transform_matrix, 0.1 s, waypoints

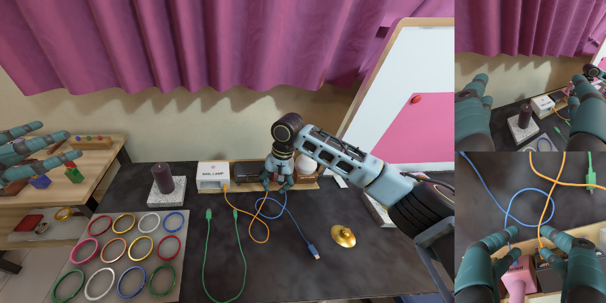R 513 -140 85, -5 -1 -100, 18 98 -2, 28, tips 19 -22 131, 19 21 131, -19 22 131, -19 -22 131. L 384 340 360, 88 -48 -7, -46 -87 16, 112, tips 19 66 131, 19 -66 131, -19 -66 131, -19 66 131. Base. Camera 137 4 557, 75 3 -66, 4 -100 0
right matrix: -0.982 0.185 -0.047 0.513 0.185 0.983 -0.007 -0.140 0.045 -0.016 -0.999 0.085; gripper: 0.028; thumb: 0.019 -0.022 0.131; index: 0.019 0.021 0.131; middle: -0.019 0.022 0.131; ring: -0.019 -0.022 0.131
left matrix: 0.139 -0.462 0.876 0.384 0.111 -0.872 -0.478 0.340 0.984 0.164 -0.070 0.360; gripper: 0.112; thumb: 0.019 0.066 0.131; index: 0.019 -0.066 0.131; middle: -0.019 -0.066 0.131; ring: -0.019 0.066 0.131
base: 0.000 0.000 0.000

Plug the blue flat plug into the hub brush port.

right matrix: -0.620 0.785 0.018 0.472 0.785 0.619 0.010 -0.165 -0.003 0.021 -1.000 0.087; gripper: 0.030; thumb: 0.019 -0.024 0.131; index: 0.019 0.023 0.131; middle: -0.019 0.024 0.131; ring: -0.019 -0.024 0.131
left matrix: 0.139 -0.462 0.876 0.384 0.110 -0.872 -0.477 0.340 0.984 0.163 -0.070 0.360
